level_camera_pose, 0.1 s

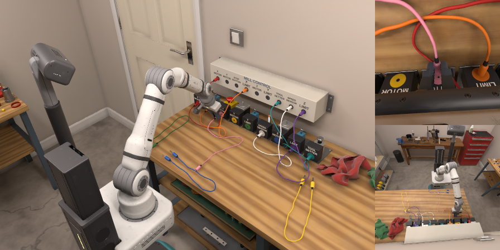R 55 1074 1537, 27 92 27, -70 0 72, 11. Base. Camera 1110, -5 59 81, 100 9 0
R514769634527592527430500572011 B500500500

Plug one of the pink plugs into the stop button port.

R515769636527592527431500572000
